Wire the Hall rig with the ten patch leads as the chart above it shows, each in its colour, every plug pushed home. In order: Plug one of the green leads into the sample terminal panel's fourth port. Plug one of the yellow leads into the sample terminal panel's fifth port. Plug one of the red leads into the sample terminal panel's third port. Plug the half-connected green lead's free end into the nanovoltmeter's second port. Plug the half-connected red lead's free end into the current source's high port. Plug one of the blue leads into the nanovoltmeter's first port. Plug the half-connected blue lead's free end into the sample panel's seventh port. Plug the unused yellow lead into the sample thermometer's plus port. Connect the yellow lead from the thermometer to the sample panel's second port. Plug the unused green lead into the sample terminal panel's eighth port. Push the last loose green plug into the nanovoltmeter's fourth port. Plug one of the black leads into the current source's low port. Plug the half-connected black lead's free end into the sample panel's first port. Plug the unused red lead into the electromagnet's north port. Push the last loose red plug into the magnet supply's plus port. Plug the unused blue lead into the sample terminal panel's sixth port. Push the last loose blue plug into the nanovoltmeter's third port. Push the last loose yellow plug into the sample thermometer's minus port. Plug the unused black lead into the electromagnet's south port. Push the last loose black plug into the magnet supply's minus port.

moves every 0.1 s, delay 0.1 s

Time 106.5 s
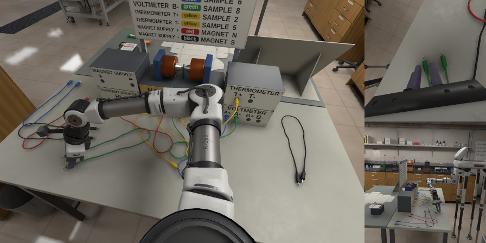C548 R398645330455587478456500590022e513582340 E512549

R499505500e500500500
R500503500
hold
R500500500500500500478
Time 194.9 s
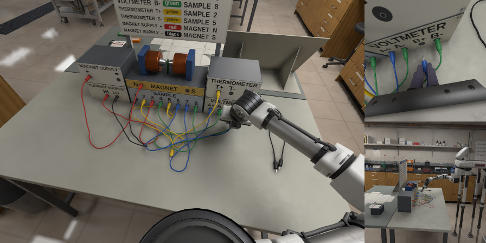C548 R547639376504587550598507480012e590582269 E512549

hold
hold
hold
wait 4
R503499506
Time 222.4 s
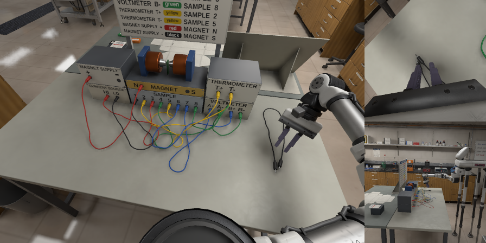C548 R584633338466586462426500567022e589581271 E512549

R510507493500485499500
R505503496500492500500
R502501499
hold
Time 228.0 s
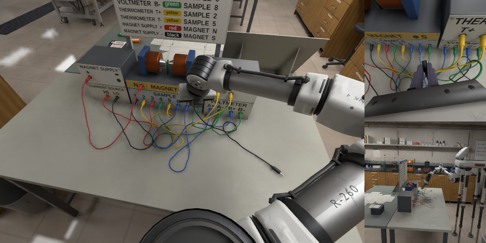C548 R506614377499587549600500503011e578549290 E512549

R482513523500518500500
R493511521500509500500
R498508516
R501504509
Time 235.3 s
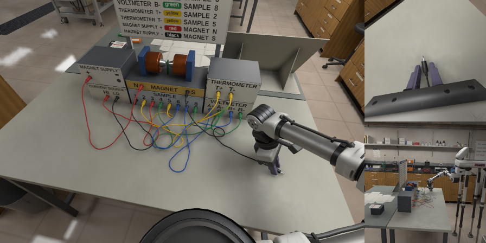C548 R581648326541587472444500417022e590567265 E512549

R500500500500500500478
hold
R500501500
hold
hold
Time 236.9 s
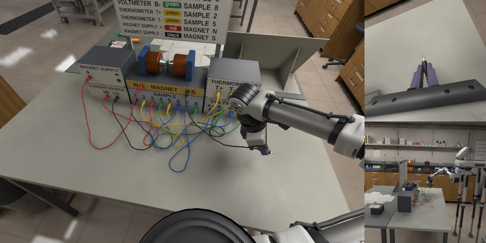C548 R564627335548587487474501403011e587554271 E512549

R449481523500484500500
R450485523500484500500e483492538
R450489522500482500500e481492537
R450492523500480500500e479495537
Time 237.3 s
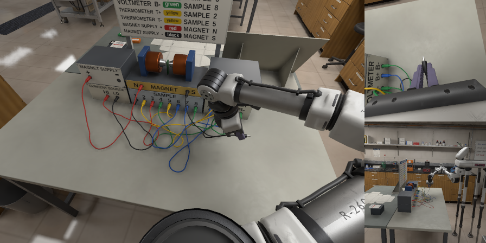C548 R544619343550586498497500400011e581551285 E512549

R449495523500480500500e478499537
R447496524500480500500e474499539
R444497525500480500500e472499539
R443499525500480501500e469501538
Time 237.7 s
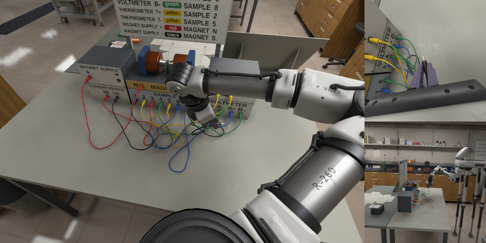C548 R524616353549586512524500403011e571549301 E512549

R443500525500481501500e468503536
R444500525501481500500e465503534
R443500525501481500500e464503532
R443500524500481500500e463503529
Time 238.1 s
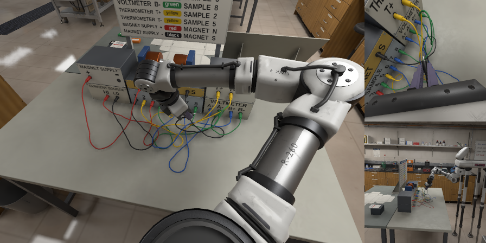C548 R501616363544586525549500413011e558550316 E512549

R443500524500481500500e464503526
R444500524500480500500e464504523
R446499523501479500500e467504519
R448499522501479500500e469504516
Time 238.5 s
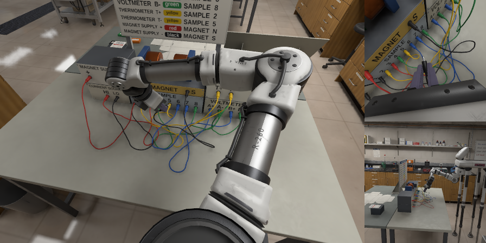C548 R478616372536586535570499429011e542551327 E512549

R448498522501481501500e467504515
R447498522500484501500e464506515
R445497522500485500500e460506514
R443496523500484500500e459505512
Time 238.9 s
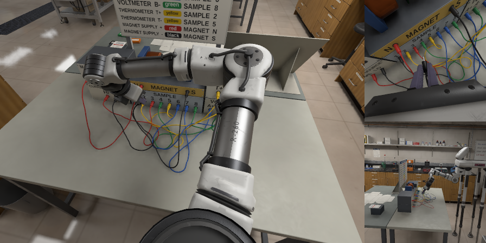C548 R457615381526586544586500450011e528553334 E512549

R443494524501483500500e460503509
R445494524501483501500e462504507
R456499525501485501500
R469503527500488500500
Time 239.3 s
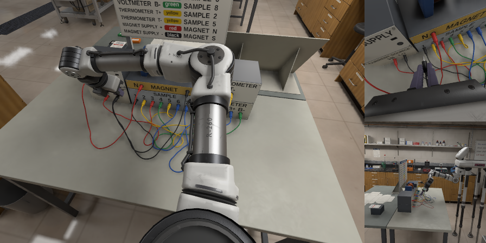C548 R434613391515586549595500470011e511555338 E512549

R486507525500493500500
R496506520
R502504511
hold
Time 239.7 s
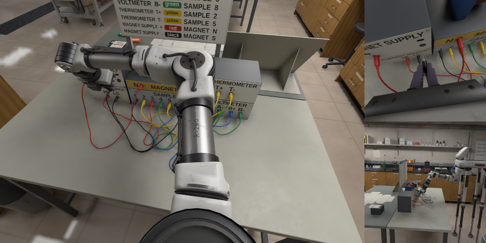C548 R425615400510586550598500481011e504559339 E512549

R501500501
hold
hold
hold
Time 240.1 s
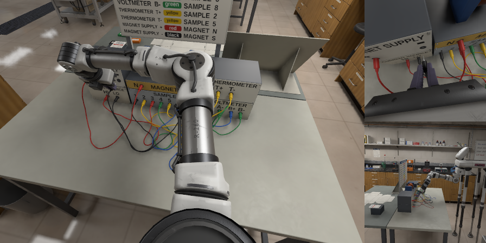C548 R426616401510586550598500481011e504559339 E512549

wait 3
R503500504
R506500508
R506500510
R503500510
R502500509
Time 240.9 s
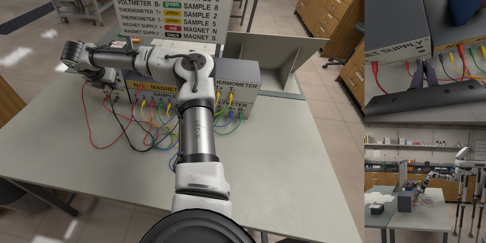C548 R427616403510586550598500481011e505560339 E512549

R501500509e497499500
R502500509e497498500
R502500510
R503500512
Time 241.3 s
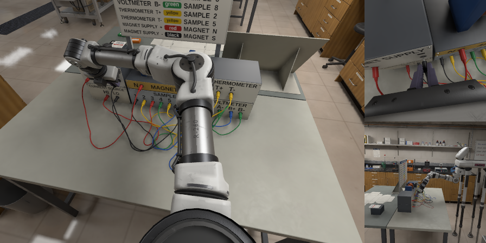C548 R428616407509586550598500481011e504560340 E512549

R504500514
R503500512
hold
R501500503
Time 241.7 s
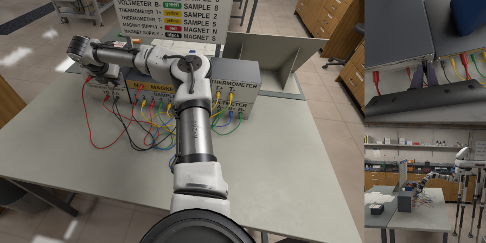C548 R428616410509587548598500481011e503561340 E512549

R501500499
R501500498
R501500498501500500511
hold
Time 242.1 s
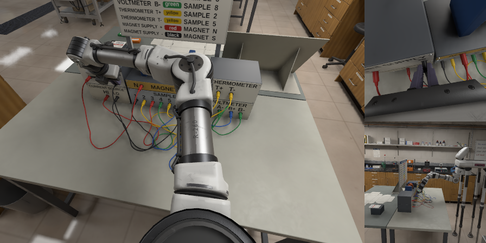C548 R428616409509586550598500482011e504561340 E512549

hold
hold
hold
hold
R501488493
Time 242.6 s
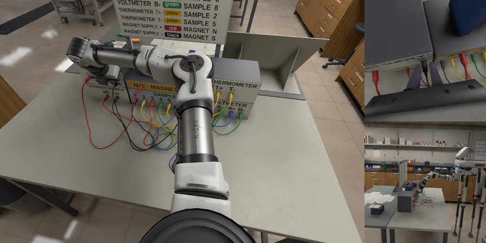C548 R429616409509586550598500482022e504561340 E512549

R504476484e509483496
R519473477498500500500e526479493
R536480473496500500500e540482491
R548486473495501501500e550487489
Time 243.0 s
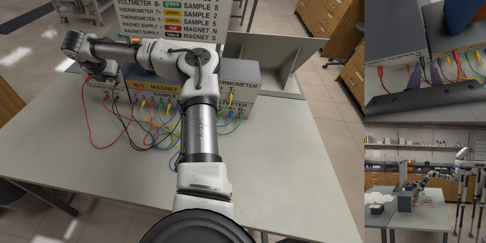C548 R431608404509586550598500482022e509555338 E512549

R550488473495501501500e553489485
R550488474495500501500e551491483
R551489474495500500500e551492479
R552489474495500500500e550493476
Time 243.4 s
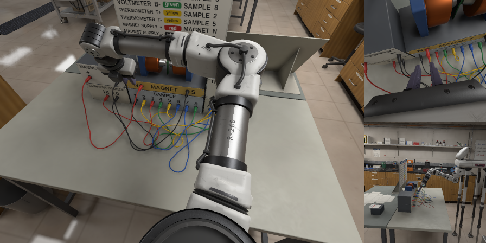C548 R450603393508589545598501481022e529551333 E512549

R551489474495501500500e548493473
R551489474495501501500e546496471
R551489474495500501500e545498468
R551489473495500501500e543499466
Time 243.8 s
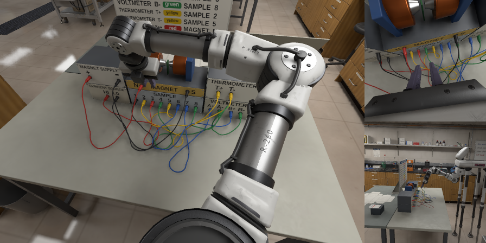C548 R471598383508591540598500481022e548548322 E512549

R551489473495500500500e540499464
R551489473495500500500e538502462
R551489474495500501500e536504460
R551488474495501501500e534506459
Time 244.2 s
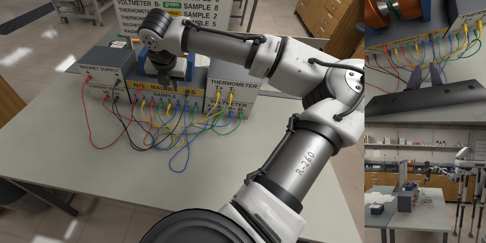C548 R491594372507594534598500481022e565548308 E512549

R550488475495501501500e530505458
R546490476495500501500e525506461
R541491479496500500500e521506464
R532493484497500500500e515505473
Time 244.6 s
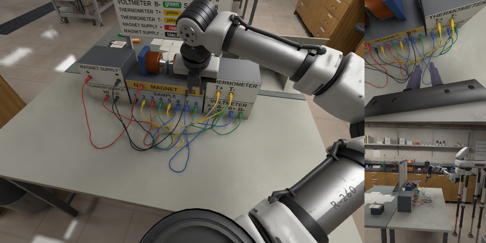C548 R510589362505596529598500481022e578550291 E512549

R522495488e509503481
R511497494
R504500498499500500500
hold
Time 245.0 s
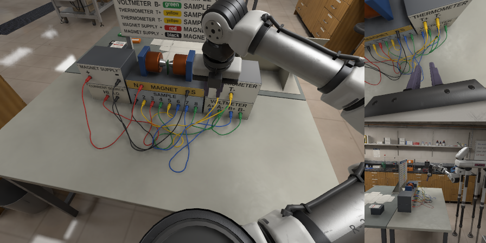C548 R520587357505596526598500481022e582552283 E512549

hold
hold
hold
hold
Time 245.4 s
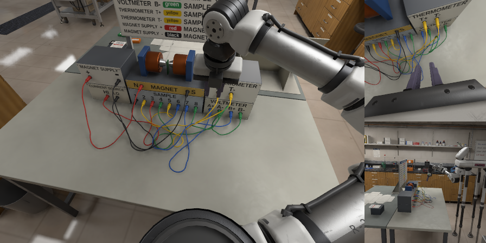C548 R520587357505597526598500481022e582552283 E512549

hold
hold
hold
hold
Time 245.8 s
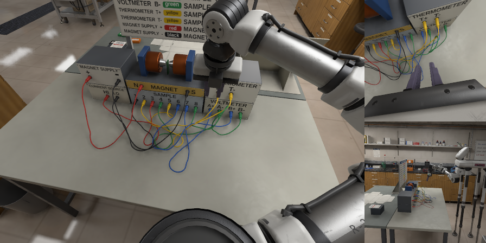C548 R520587357505597526598500481022e582552283 E512549

hold
hold
hold
hold
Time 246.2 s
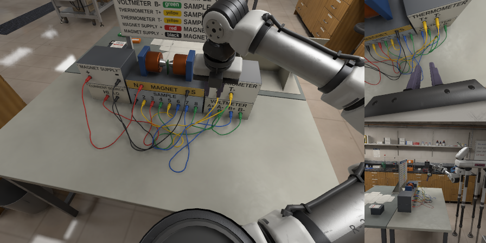C548 R520587357505597526598500481022e582552283 E512549

done
